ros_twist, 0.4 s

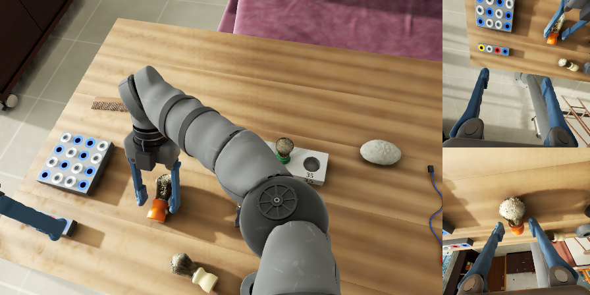R 572 -101 40, -43 19 -88, -41 -91 0, 59. L 518 81 223, 0 0 -100, -46 -89 0, 124. Camera 298 -256 718, 48 0 -88, -18 -98 -10

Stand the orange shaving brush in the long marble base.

right_twist: {linear: {x: -0.002, y: 0.000, z: -0.013}, angular: {x: 0.00, y: 0.00, z: 0.00}}
right_gripper: {position: 0.059}
left_twist: {linear: {x: 0.000, y: 0.000, z: 0.000}, angular: {x: 0.00, y: 0.00, z: 0.00}}
left_gripper: {position: 0.124}
